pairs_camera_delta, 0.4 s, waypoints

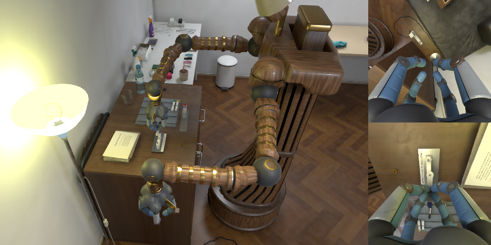R -152 29 1623, 2 75 66, -64 -50 58, 11, tips 0 -14 177, 17 1 177, 1 16 177, -16 -1 177. L -107 377 1145, 1 74 67, 3 67 -74, 33, tips 0 26 179, 26 0 179, 0 -26 178, -27 0 179. Base. Camera 2062, 0 -74 -67

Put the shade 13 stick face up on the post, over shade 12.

R: position x=+2 y=+17 z=-10 rotation rx=-0.6 ry=-0.6 rz=+0.0 grip=-11 thumb thumb_x=+0 thumb_y=+3 thumb_z=-2 index index_x=-6 index_y=-1 index_z=-3 middle middle_x=-1 middle_y=-6 middle_z=-3 ring ring_x=+6 ring_y=+1 ring_z=-3 | L: position x=+0 y=-1 z=+0 grip=+1 thumb thumb_x=+0 thumb_y=+0 thumb_z=+0 index index_x=+0 index_y=+0 index_z=+0 middle middle_x=+0 middle_y=+0 middle_z=+0 ring ring_x=+0 ring_y=+0 ring_z=+0 | base forward=+0 left=+0 turn_left=+0.0
